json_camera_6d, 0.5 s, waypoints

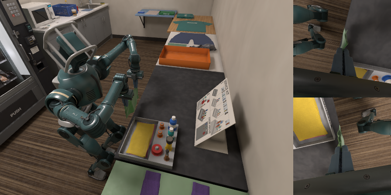R -131 43 1016, 4 69 73, -97 -16 20, 3. L -80 -84 1167, -1 83 56, 97 15 -20, 2. Base. Camera 863, -2 -77 -64
{"right": {"position": [-0.131, 0.043, 1.016], "rotation": [-0.254, 0.711, -0.656, -0.966, -0.159, 0.202], "gripper": 0.003}, "left": {"position": [-0.080, -0.084, 1.167], "rotation": [0.248, -0.544, 0.802, 0.969, 0.149, -0.198], "gripper": 0.002}, "base": [0.000, 0.000, 0.000]}

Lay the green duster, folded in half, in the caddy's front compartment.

{"right": {"position": [-0.182, 0.169, 0.866], "rotation": [-0.252, 0.707, -0.661, -0.967, -0.153, 0.205], "gripper": 0.001}, "left": {"position": [-0.129, 0.042, 1.016], "rotation": [0.247, -0.542, 0.803, 0.969, 0.149, -0.197], "gripper": 0.000}, "base": [0.000, 0.000, 0.000]}
